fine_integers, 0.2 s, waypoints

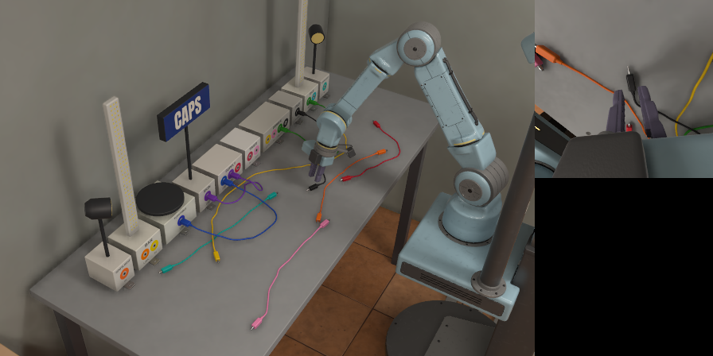R 503 101 54, 10 22 -97, 92 -38 1, 19. Base. Camera -167 1444 1286, 41 -65 -64, -84 -54 1
50349,10118,5382,-24868,-16650,-3146,1865,0,0,0

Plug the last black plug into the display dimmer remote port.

50460,10130,4432,-24871,-16647,-3144,2165,5,-6,3
